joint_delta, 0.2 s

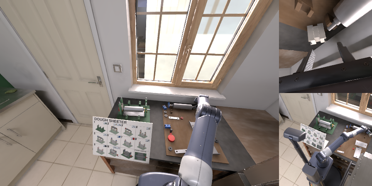R joints 27 80 26 -10 34 -164, 774 -386 116, 52 -38 -76, 59 81 1, 62. Torso joints 559. Base. Camera 28 161 798, 78 8 -61, 10 -99 0

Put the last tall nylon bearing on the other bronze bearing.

R511529444504525488500 B500500500
